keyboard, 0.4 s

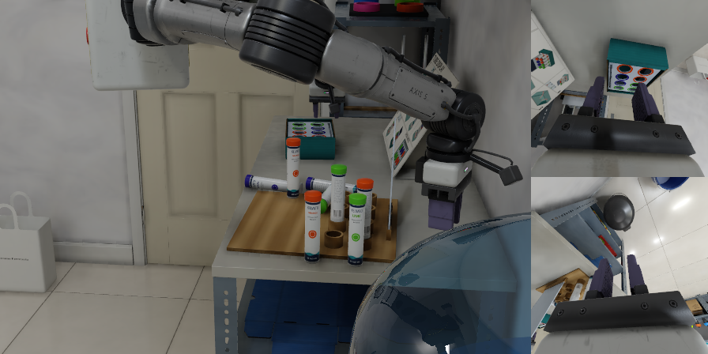R 283 458 1083, 1 100 0, -48 0 -87, 26. L 165 512 1970, 3 89 45, -100 -1 7, 46. Base. Camera 1528, 0 34 94, 100 0 0

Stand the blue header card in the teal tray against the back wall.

L> d20 r28 s90 k5 e1 j1
